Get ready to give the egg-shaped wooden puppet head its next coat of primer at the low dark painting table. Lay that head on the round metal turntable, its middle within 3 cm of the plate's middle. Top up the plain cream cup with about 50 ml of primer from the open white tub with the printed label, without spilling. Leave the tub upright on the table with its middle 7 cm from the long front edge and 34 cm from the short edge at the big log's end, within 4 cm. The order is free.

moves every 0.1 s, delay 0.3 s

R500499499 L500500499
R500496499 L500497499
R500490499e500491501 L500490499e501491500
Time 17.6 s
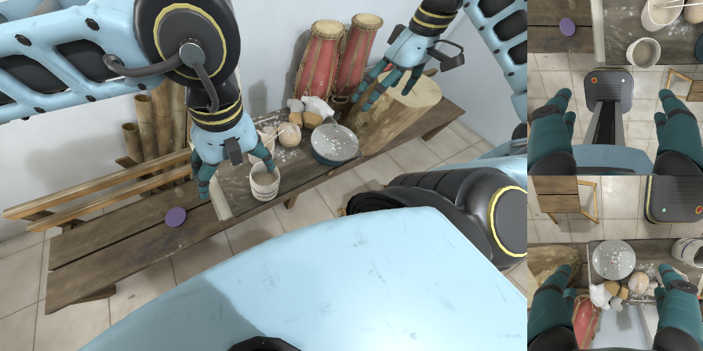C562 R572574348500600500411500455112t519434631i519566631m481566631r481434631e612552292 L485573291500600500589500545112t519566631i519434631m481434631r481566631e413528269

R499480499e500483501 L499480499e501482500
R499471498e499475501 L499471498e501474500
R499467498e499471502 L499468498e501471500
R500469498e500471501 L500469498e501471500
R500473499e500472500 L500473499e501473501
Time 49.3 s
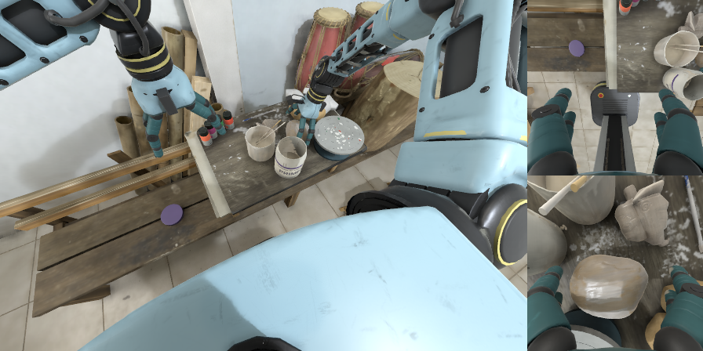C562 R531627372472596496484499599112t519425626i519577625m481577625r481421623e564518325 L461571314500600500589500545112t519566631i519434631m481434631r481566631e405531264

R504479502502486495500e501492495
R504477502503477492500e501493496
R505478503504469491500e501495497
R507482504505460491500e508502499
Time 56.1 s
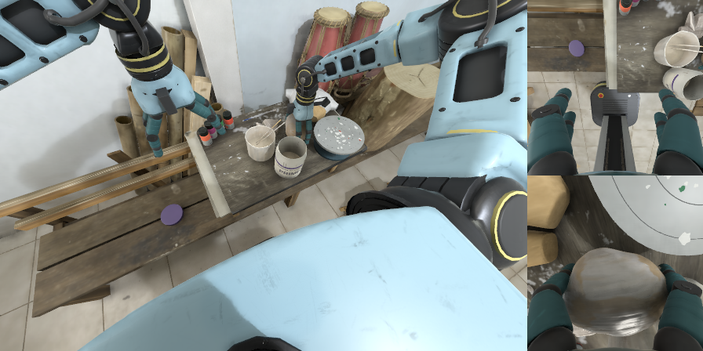C562 R532629371498600499522500402105t520443632i519564631m481561632r481432630e577530326 L461571314500600500589500545112t519566631i519434631m481434631r481566631e404531264

R503485498
R508474497
R515466495
R526462493
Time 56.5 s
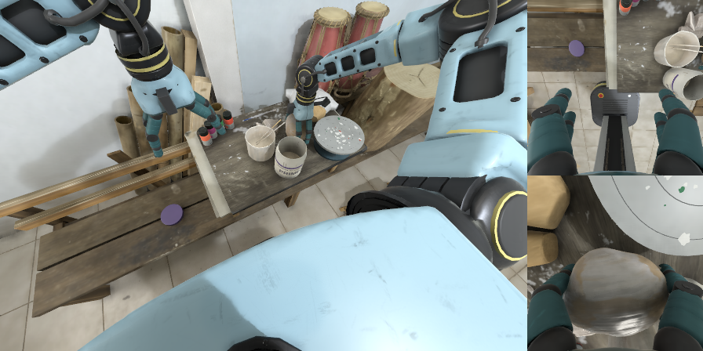C562 R532628371498600499522500402105t519443632i519564630m481561632r481432630e578529326 L461571314500600500589500545112t519566631i519434631m481434631r481566631e404531264

R537464491i501482505m501476504r501527506
R548471488
R556480486
R559491485e551530462
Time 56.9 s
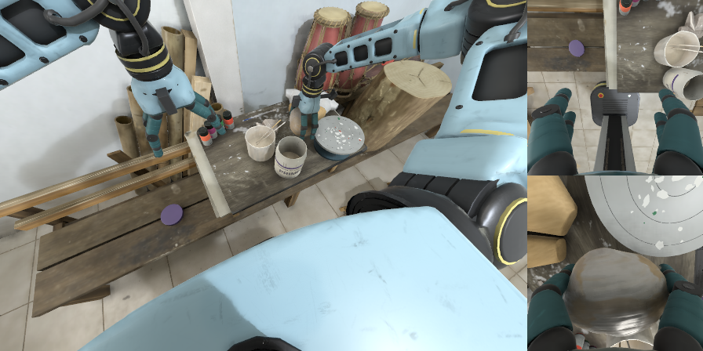C562 R537618370498600500522500402105t519443632i519564630m481561632r481432630e587526320 L461571314500600500589500545112t519566631i519434631m481434631r481566631e404531264

R558500485e547545463
R548508486e535540469
R537512488
R524514491
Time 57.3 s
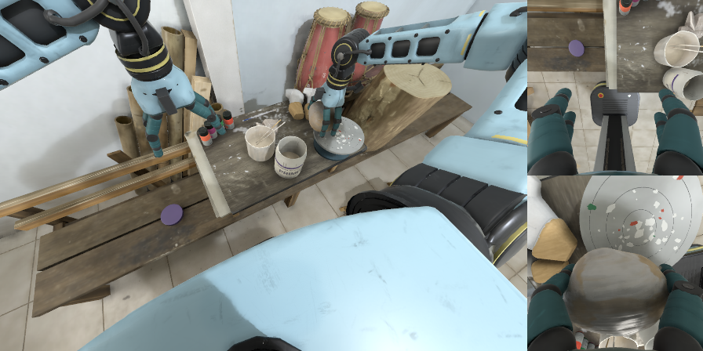C562 R555612366497600500522501402105t519443632i519565630m481562631r481434630e603534308 L461571314500600500589500545112t519566631i519434631m481434631r481566631e404531264

R516513493
R509510495
R505507497
hold
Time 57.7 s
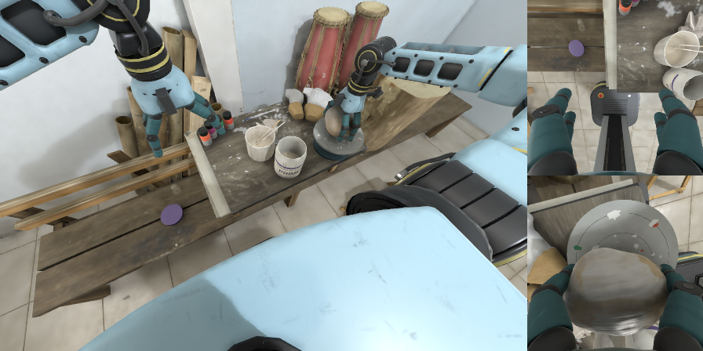C562 R566616364497600500522500402105t519443632i519565630m481562631r481434630e608539302 L460571314500600500589500545112t519566631i519434631m481434631r481566631e404531264

hold
hold
R500500498t499511502i501486504m501482504r501519505
Rt500503501i500495502m500494502r500506502
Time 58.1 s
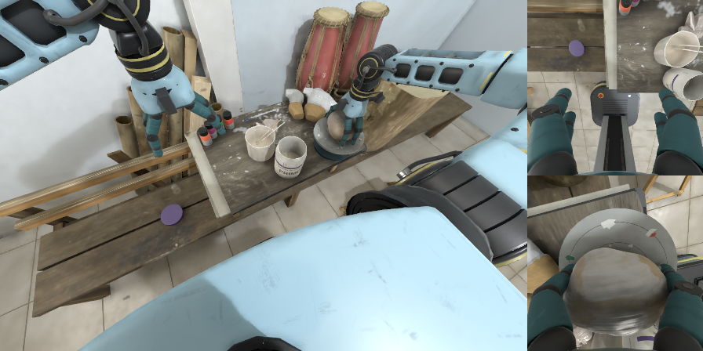C562 R568618363498600499522500402105t519443632i519565630m481562631r481434630e608539302 L461571314500600500589500545112t519566631i519434631m481434631r481566631e404531264

Rt500499500i500501500m500501500r500499500
Rt500497500i500503500m500503500r500497500
Rt500496500i500504499m500504499r500496499
Rt499484495i500511494m500512494r500490494
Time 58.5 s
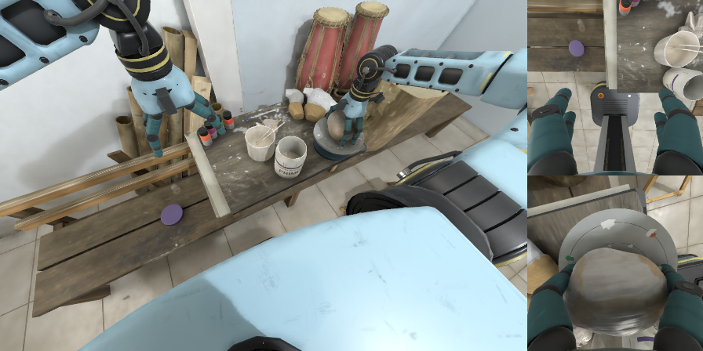C562 R568618363498600500522500402107t519442632i519566630m481563631r481433629e609539302 L461571314500600500589500545112t519566631i519434631m481434631r481566631e404531264

Rt499483493i500510494m500513493r500491494
Rt499488494i500507495m500509495r500495496
R500499499t500497498i500499500m500501499r500502501
Rt500502501
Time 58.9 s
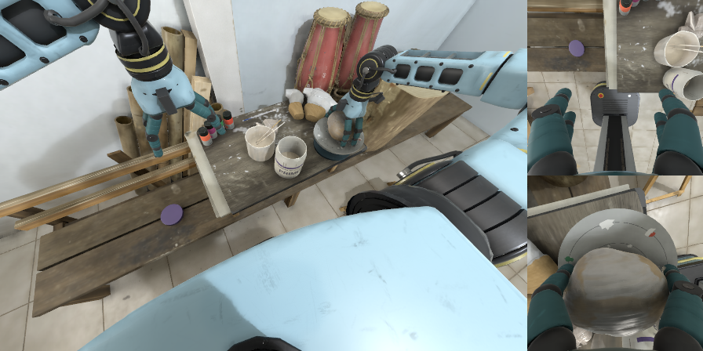C562 R568618363498600499522500402112t519431629i519574627m481571628r481425626e609539302 L461571314500600500589500545112t519566631i519434631m481434631r481566631e404531265

R500498499t500502501i500497502
R500493499r500502501
R500486499
R500474499
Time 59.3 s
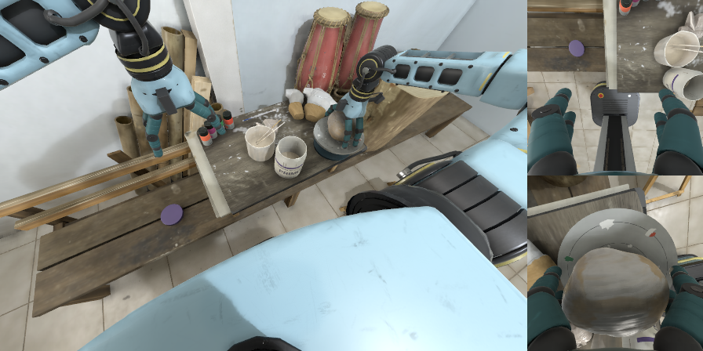C562 R568619363498600499522500402112t519425626i519576625m481575626r481424625e609539302 L461571314500600500589500545112t519566631i519434631m481434631r481566631e404531264

R500463499
R501451498
R501442498
R501438498
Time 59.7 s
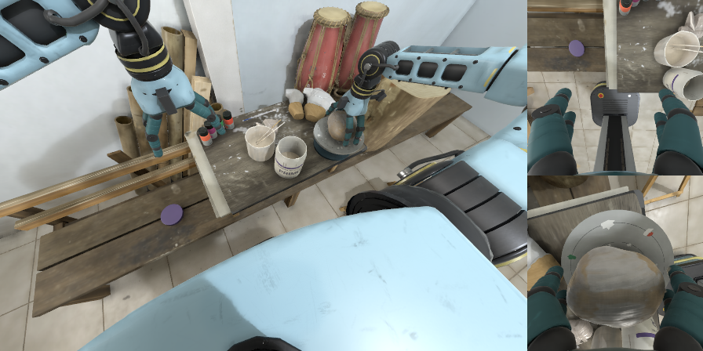C562 R568614363498600500522500402112t519426626i519575626m481575626r481426626e608535301 L461571314500600500589500545112t519566631i519434631m481434631r481566631e404531264

R501438499
R500447498
R500458499
R500474498
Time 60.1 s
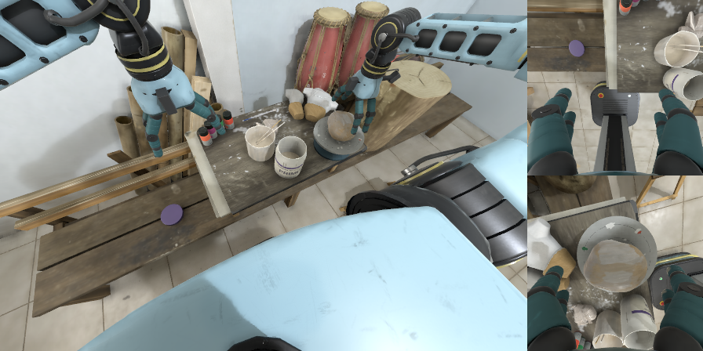C562 R568597363498600500522500402112t519426626i519575626m481575626r481426626e608527298 L461571314500600500589500545112t519566631i519434631m481434631r481566631e404531264

hold
hold
hold
hold
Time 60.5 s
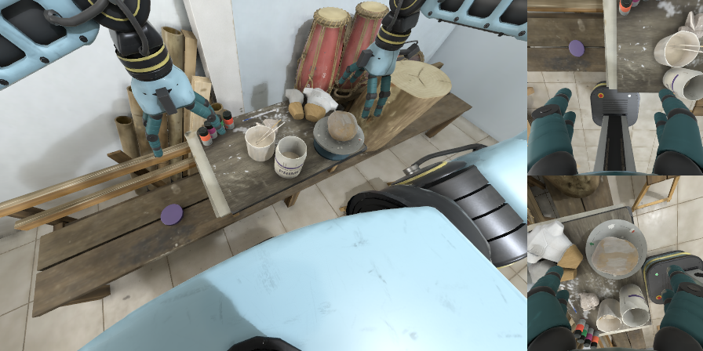C562 R568584363498600500522500402112t519426626i519575626m481575626r481426626e607524297 L461571314500600500589500545112t519566631i519434631m481434631r481566631e404531265

hold
hold
hold
hold
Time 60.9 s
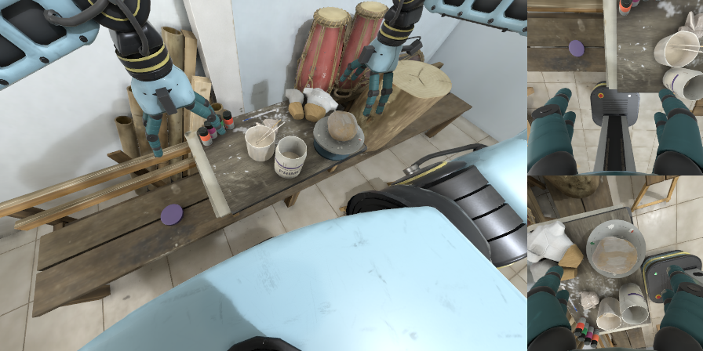C562 R568583363498600499522500402112t519426626i519575626m481575626r481426626e607524297 L461571314500600500589500545112t519566631i519434631m481434631r481566631e404531264

hold
hold
hold
hold
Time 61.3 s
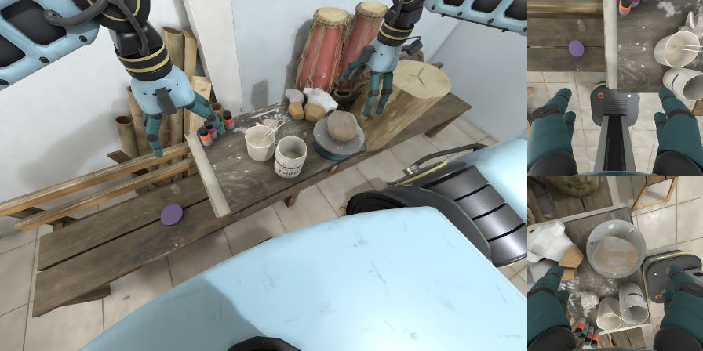C562 R568583363498600499522500402112t519426626i519575626m481575626r481426626e607524297 L461571314500600500589500545112t519566631i519434631m481434631r481566631e404531264

hold
hold
hold
hold
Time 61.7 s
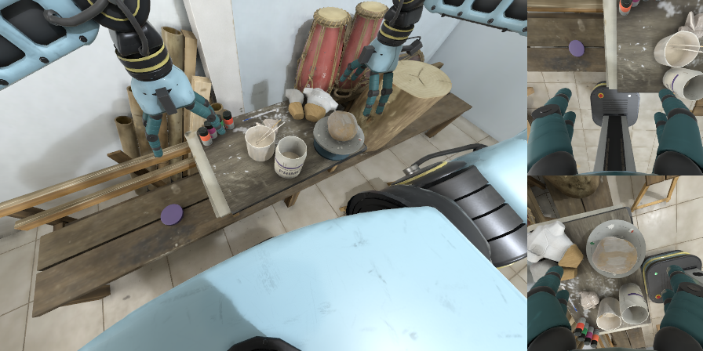C562 R568584363498600499522500402112t519426626i519575626m481575626r481426626e607524297 L461571314500600500589500545112t519566631i519434631m481434631r481566631e404531264

hold
hold
hold
hold
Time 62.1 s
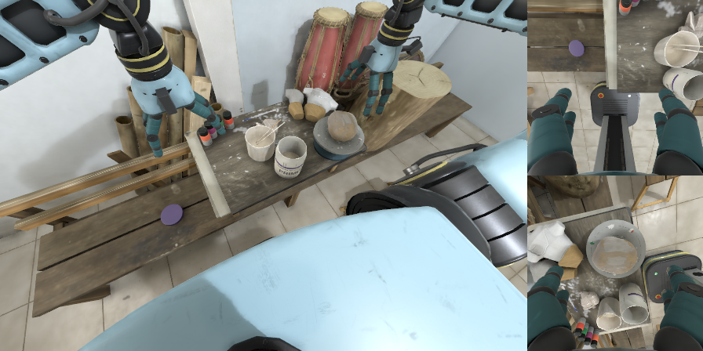C562 R568584363498600499522500402112t519426626i519575626m481575626r481426626e607524297 L461571314500600500589500545112t519566631i519434631m481434631r481566631e404531264

done
